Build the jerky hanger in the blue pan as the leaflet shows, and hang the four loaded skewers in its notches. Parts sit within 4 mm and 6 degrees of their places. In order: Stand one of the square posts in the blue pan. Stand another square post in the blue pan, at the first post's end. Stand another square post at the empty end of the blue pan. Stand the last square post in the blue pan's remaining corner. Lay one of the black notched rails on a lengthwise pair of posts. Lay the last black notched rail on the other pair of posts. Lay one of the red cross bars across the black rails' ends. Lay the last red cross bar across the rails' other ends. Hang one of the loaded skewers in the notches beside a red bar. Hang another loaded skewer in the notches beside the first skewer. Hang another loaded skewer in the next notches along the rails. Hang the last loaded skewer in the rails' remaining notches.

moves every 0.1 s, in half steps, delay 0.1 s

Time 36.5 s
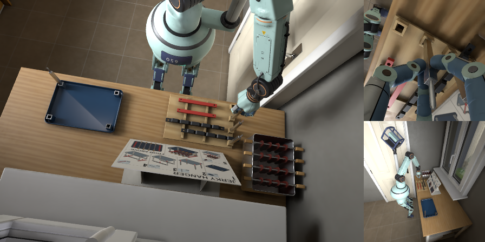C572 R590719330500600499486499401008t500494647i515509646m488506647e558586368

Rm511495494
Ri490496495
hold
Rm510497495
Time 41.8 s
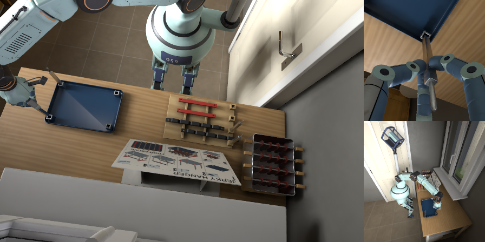C572 R388707325499600496487496401005t500494645i513508646m490505646e458616371

R500524500498500501500
R499524498
R500522500
R500524500
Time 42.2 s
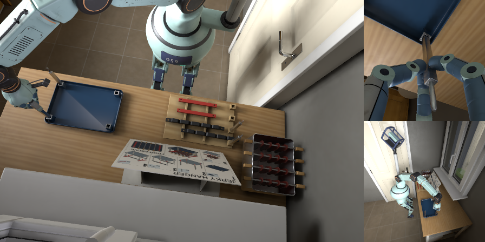C572 R388711325498600495487495401005t500494645i513508646m490505646e457617371

R500528500
R500530500
R500528500m513499494
R500522500
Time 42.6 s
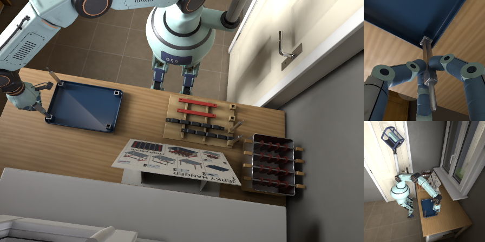C572 R388718325498600495487495401005t500494645i513508646m490505646e456620370

R502516499
hold
R501506502
hold
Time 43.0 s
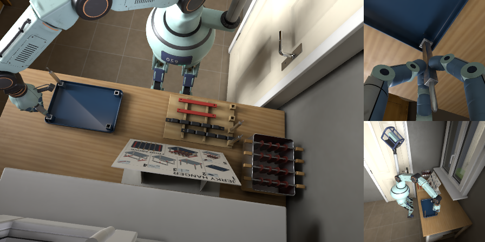C572 R388720325498600495487495401005t500494645i513508645m490505646e455621370

hold
R500504500t500501499i491498496m509498496
R500500500t500501500i497499499m503500499
R500484500t500499500i501500500m499501500
R500460500t500497500i503502500m497502500
R500432500t500495500i504503500m496503500
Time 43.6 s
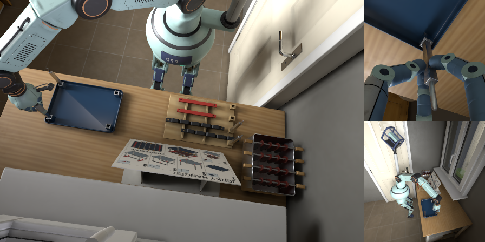C572 R388718325498600495487495401008t500493645i515508646m489506646e456621370

R504418501t500483501i513508500m488508500
R527416499t500484501i510506500m490506500
R555424498t500487501i505503501m492504501
R581444495i499499501
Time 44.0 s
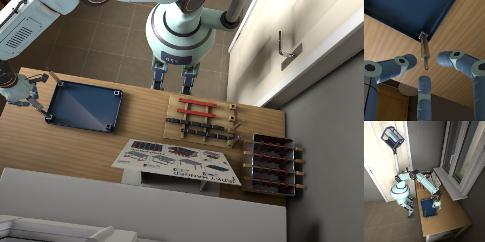C572 R391701325498600495487494401033t500478646i525514646m480512646e460611372

R598462495
R606478495t500499500i498499500
R609484497
R611490496
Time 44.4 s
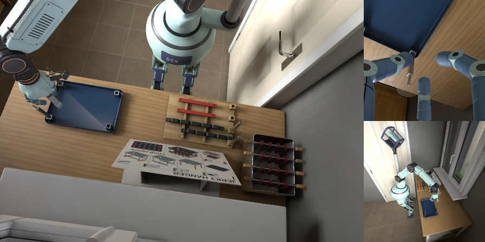C572 R413693323498600495487494401036t500474646i523513647m477513647e474594374

R609494497
R609498497
R609500497
R609502497
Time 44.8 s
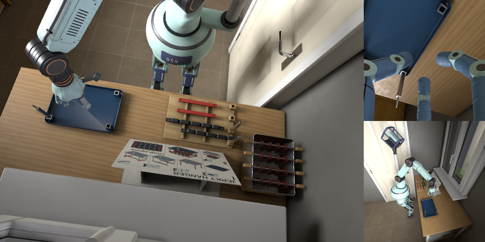C572 R437692322498600495487494401036t500474646i523513647m477513647e488583376

R609502497502500499500
R611502496504500499500
R611504496503500497500
R608504495503500497500
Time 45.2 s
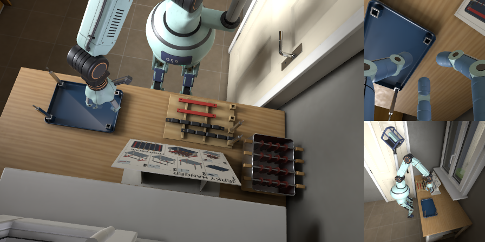C572 R461693321497600496487496401036t500474646i522513647m477513647e501577379

R608502495
R608502495501500498500
R609502497
R610502494
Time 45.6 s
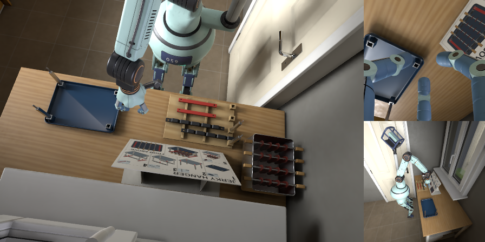C572 R485694320498600497487497401036t500474646i522513647m477513647e511574381

R610502494
R608500493501500498500
R610500492
R610500492
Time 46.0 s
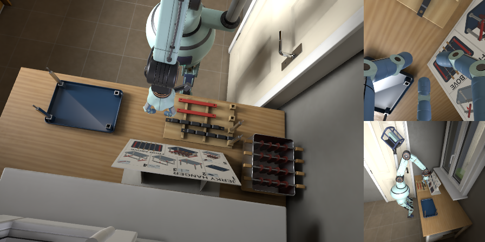C572 R509694319499600498487498401036t500474646i522513647m477513647e519572382

R610500492
R610500492502500499500
R610502492
R610504492
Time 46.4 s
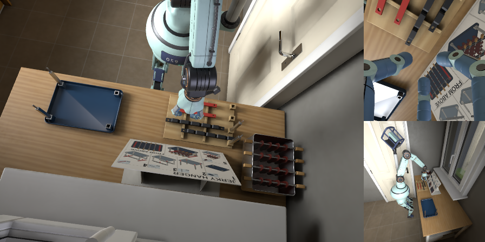C572 R533694317498600499487498401036t500474646i522513647m477513647e526572381

R610504492
R608506495
R608510495
R608514495
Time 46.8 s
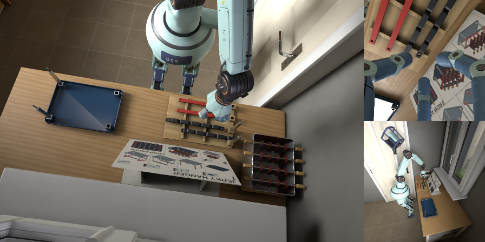C572 R557695316498600499486499401036t500474646i522513647m477513647e535574378

R608518495501500498500
R603520498
R593522499
R572520500
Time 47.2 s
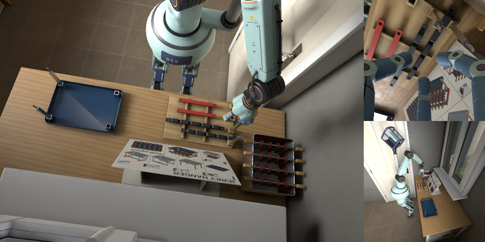C572 R580699315499600500486499401036t500474646i522513647m477513647e545579372

R548514500
R523506500
R506502500
hold
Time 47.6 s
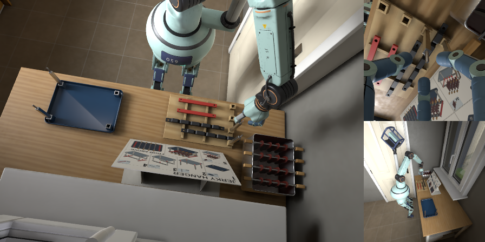C572 R589701315499600500486499401036t500474646i522513647m477513647e552583370

hold
R500514500t500505500i496498500m505498500
R500530500
R498544501502500499500i496498500m505497500
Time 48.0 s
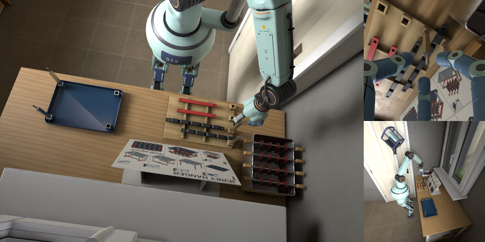C572 R589703315500600499486499401032t500476646i521512647m479512647e552583369

R498554501t500505500i496497500m505497500
R500556500t500505500i496497500m505497500
R500548500i496497500m505497500
R500536500t500505500i496498500m505497499
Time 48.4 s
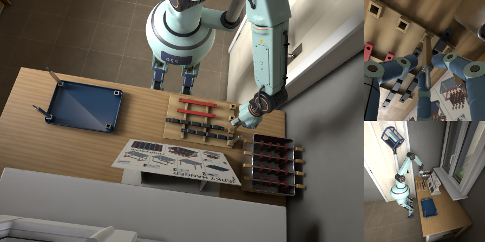C572 R589715315500600500487500401020t500483646i517509647m485509647e555588364

R498524501t500505500i495498500m505497499
R500512500i495498500m505497500
Rt500505500i499500500m501500500
Rt500505500
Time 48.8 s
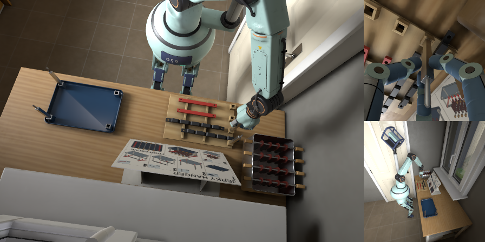C572 R589719315500600500486500401011t500488646i513507647m488506647e556591361

Rt500505500m500501499
Rt500505500i500500499
Rt500501500i497498499m503499499
Rt500503498i493496497m507496497
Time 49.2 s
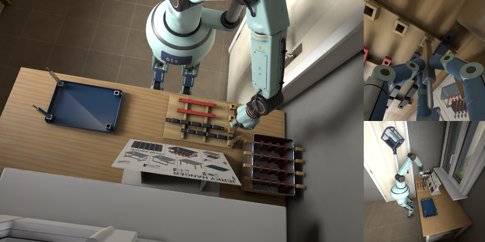C572 R589719315500600500487500401009t500493647i514508647m488507647e556591361

Rt500505496i488494494m512494494
Rt500507495i487494493m513494493
hold
R500496500t500506497i488495494
R500480500
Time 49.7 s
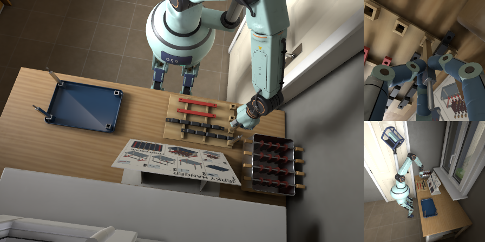C572 R589719315500600500487500401005t500494645i513506646m489505646e556591361

R498464501
R496452501
R490448503
R466454511
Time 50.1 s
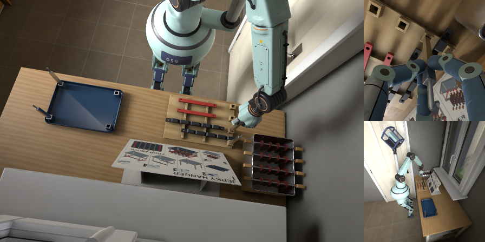C572 R588712315500600500487500401005t500494645i513506646m489505646e554587365

R435462519
R413470525
R402474530
R400480530
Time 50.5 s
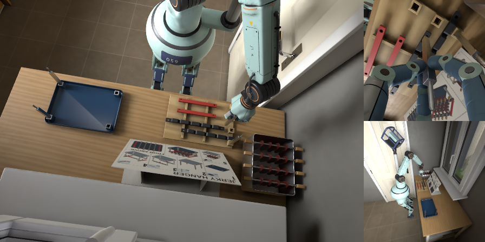C572 R576704319500600500486500401005t500494645i513506646m489505646e546579372

R400486530
R398496531
R398504531498500501500i488496494m512496494
R398514529
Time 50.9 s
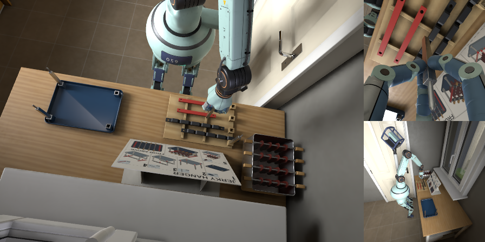C572 R554701326500600500487500401005t500494645i513506646m489505646e535573379

R400520530
R402524530
R400522530499502502500
R398514529
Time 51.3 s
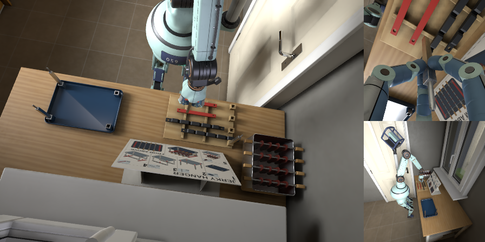C572 R532705332501600499487499401005t500494645i512507646m489505646e527571382

R398504529499500502500
R398496529
R398490531499500502500
R398488531499500502500
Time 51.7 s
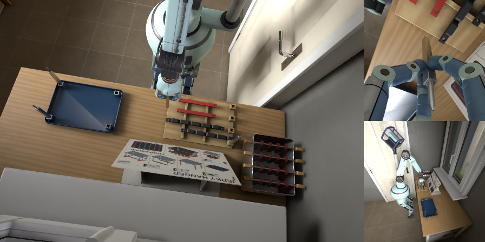C572 R510706339500600498486498401005t500494645i512507646m489505646e519570385

R396490529499500502500t500505497i487497494m513496493
R396494529
R396496529499500502500
R398500529
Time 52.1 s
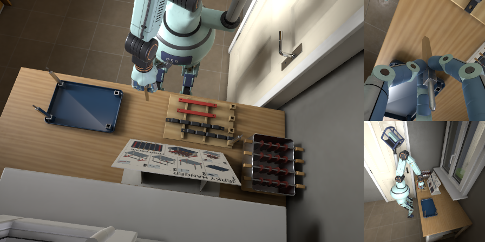C572 R488704346500600496486496401005t500494645i512507646m489505646e512570389

R398502529
R399504526
R409504524499500502500
R431504520
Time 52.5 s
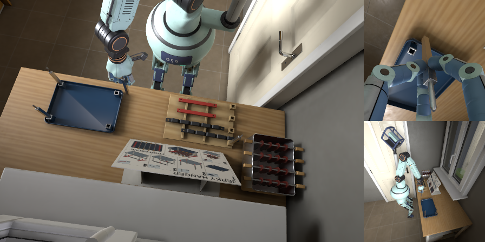C572 R466705352499600496486495401005t500494645i512507646m489505646e503571389

R454502514
R477502506
hold
R499500498
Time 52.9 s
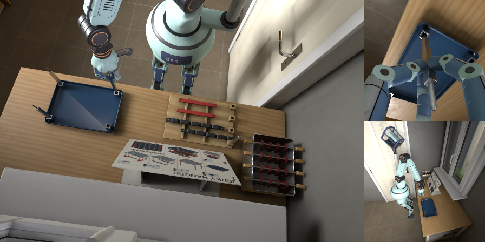C572 R455705356499600495486495401005t500494645i512507646m489505646e498573389

hold
hold
R499508498500498500500
R499518498500496500500
